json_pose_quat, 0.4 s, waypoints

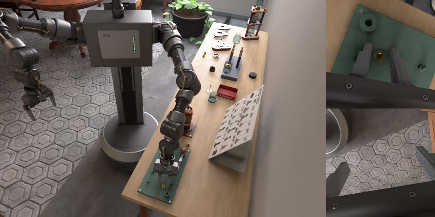R 458 -358 961, 0 0 -100, 83 -56 0, 110. L 761 207 743, 48 -13 -87, -26 -97 0, 30. Base. Camera 1268 139 1764, -71 7 -70, 7 100 3
{"right": {"position": [0.458, -0.358, 0.961], "rotation": [0.001, 0.883, 0.469, 0.001], "gripper": 0.110}, "left": {"position": [0.761, 0.207, 0.743], "rotation": [0.034, 0.958, -0.125, 0.257], "gripper": 0.030}, "base": [0.000, 0.000, 0.000]}

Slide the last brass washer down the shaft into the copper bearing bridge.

{"left": {"position": [0.762, 0.207, 0.742], "gripper": 0.014}, "base": [0.000, 0.000, -0.001]}
